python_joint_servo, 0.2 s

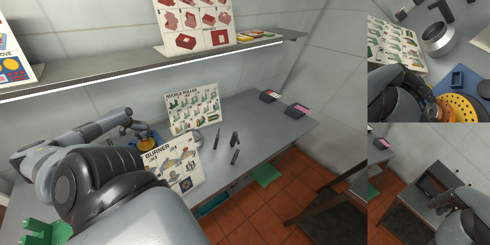R joints 45 99 -13 100 -85 83 -159, 511 -329 586, 0 0 -100, 100 0 0, 96, tips 17 -13 122, 29 106 123, 6 107 125, -18 107 121. L joints -45 54 31 88 98 -49 -55, 232 670 119, -1 1 -100, -99 10 1, 19, tips 16 -29 123, 25 -66 125, 6 -63 124, -13 -40 65. Torso joints 857. Base. Head 54 43. Camera 99 68 767, 43 60 -68, 81 -58 0
right.servo_j([0.792, 1.731, -0.230, 1.746, -1.490, 1.446, -2.777])
right.gripper.move(0.096)
right.move_thumb(0.017, -0.013, 0.122)
right.move_index(0.029, 0.106, 0.123)
right.move_middle(0.006, 0.107, 0.125)
right.move_ring(-0.018, 0.107, 0.121)
left.servo_j([-0.792, 0.936, 0.549, 1.536, 1.708, -0.860, -0.951])
left.gripper.move(0.019)
left.move_thumb(0.016, -0.029, 0.123)
left.move_index(0.025, -0.066, 0.125)
left.move_middle(0.006, -0.063, 0.124)
left.move_ring(-0.013, -0.040, 0.065)
torso.move(0.857)
base.move(0.000, 0.000, 0.000)
head.move(0.951, 0.749)

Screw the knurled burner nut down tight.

right.servo_j([0.794, 1.728, -0.232, 1.744, -1.493, 1.447, -2.777])
left.servo_j([-0.617, 1.007, 0.526, 1.300, 1.835, -1.198, -1.426])
left.gripper.move(0.003)
left.move_thumb(0.021, -0.060, 0.110)
left.move_index(0.023, -0.046, 0.118)
left.move_middle(0.006, -0.049, 0.117)
left.move_ring(-0.013, -0.040, 0.062)
